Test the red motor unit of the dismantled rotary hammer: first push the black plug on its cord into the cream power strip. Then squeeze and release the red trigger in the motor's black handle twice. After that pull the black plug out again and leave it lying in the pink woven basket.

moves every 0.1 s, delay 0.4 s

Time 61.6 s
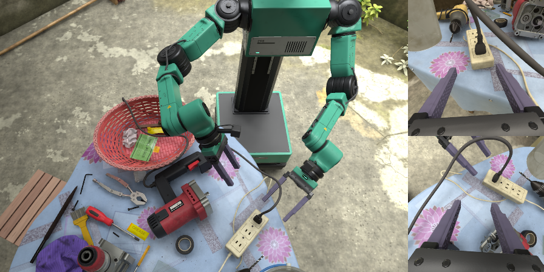C559 R523706341546583467467481407059e478678427 L554727320430537439434500575071e625708425

R486501509504487513500
R486503507504487513500
R486504506504487513500
R485503505503488513500
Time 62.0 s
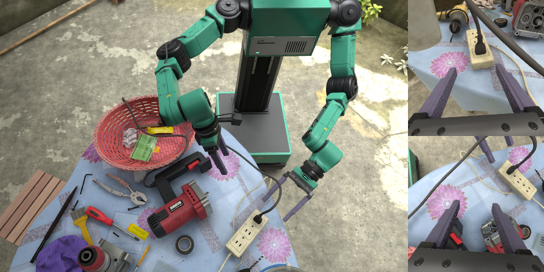C559 R517702348534592479490482402059e478672426 L554727320430537439434500575071e625708425

R485503505503488513500
R485504506503488513500
R485504505503488513500
R485503505503487513500
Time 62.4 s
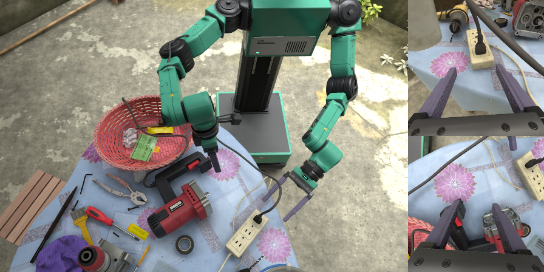C559 R510704351519598490512488401059e481669423 L554727320430537439434500575071e625708425

R485503505503487514500
R485504504504488514500
R488508501503488513500
R491512499503489511500
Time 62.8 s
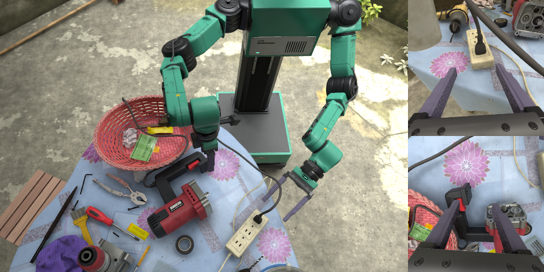C559 R503706352501600496531496405059e483666422 L554727320430537439434500575071e625708425

R495512498502492508500
R498510498501495506500
R500505499
R501501501
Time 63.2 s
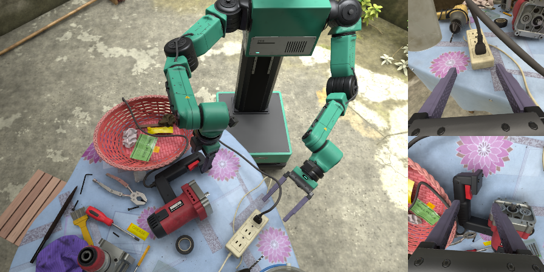C559 R497709353482598500548508413059e485664421 L554727320430537439434500575071e625708425

R501499502500500500500
hold
hold
hold
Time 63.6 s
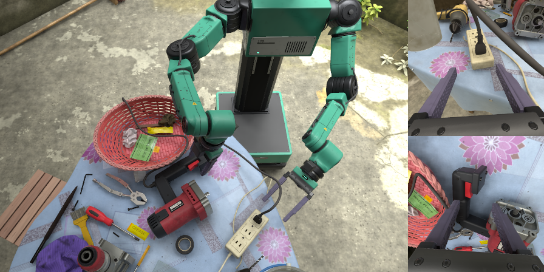C559 R496713352475597500553514416059e487665419 L554727320430537439434500575071e625708425

L500499501
L500498502
L500498502
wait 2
R498506503505500501500 L495500501499497500500
R495513505510500503500 L489502500499494501500
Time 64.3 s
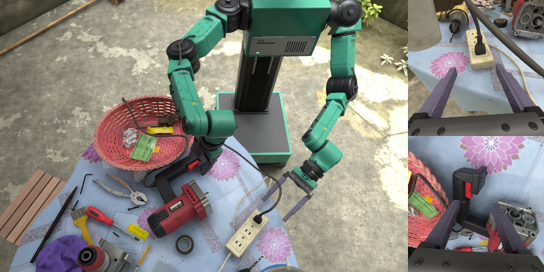C559 R496713352475597500553514416059e487665419 L554727320430537439434500575071e625708425

R493518506513500504500 L484504498499493502500e474508507
R493519507513500504500 L483505495498493502500e467505507
R493516508510500504500 L485506493499495501500e469498502
R494510509507500504500 L488504491e476490495
R494505509504500503500 L491503492
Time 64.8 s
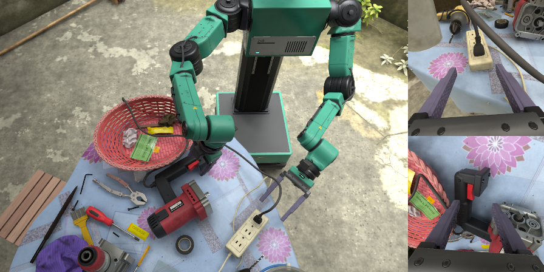C559 R495716353474596508552521417059e490666417 L552727320433537436431501573071e622710426

R495502509502500501500 L494502494499499501488
R496502509 L497501497
R497503507 L500499500500500500460
R497506505 L501498501500500500460
